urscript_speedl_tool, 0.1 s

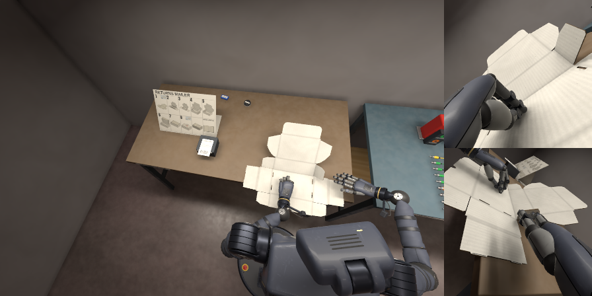R 583 1157 290, -27 94 19, -78 -33 53, 30, tips 55 104 75, 27 143 96, 5 154 102, -18 145 98, -40 121 88. L 276 1172 353, 19 75 64, -22 66 -72, 0, tips 12 -51 121, 21 -51 126, 4 -56 126, -13 -49 122, -28 -49 109. Base. Camera 2022, -9 89 45, 99 10 0

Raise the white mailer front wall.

speedl(in_tool([0.210, -0.077, -0.011, -0.06, -0.07, 0.23]), a=5) # right
rq_move(177) # right
set_thumb([0.000, 0.000, 0.000]) # right
set_index([0.000, 0.000, 0.000]) # right
set_middle([0.000, 0.000, 0.000]) # right
set_ring([0.000, 0.000, 0.000]) # right
set_little([0.000, 0.000, 0.000]) # right
speedl(in_tool([-0.024, -0.036, -0.075, -0.59, 0.08, 0.11]), a=5) # left
rq_move(255) # left
set_thumb([0.000, 0.000, 0.000]) # left
set_index([0.000, 0.000, 0.000]) # left
set_middle([0.000, 0.000, 0.000]) # left
set_ring([0.000, 0.000, 0.000]) # left
set_little([0.000, 0.000, 0.000]) # left
set_base([0.000, 0.000, 0.00])
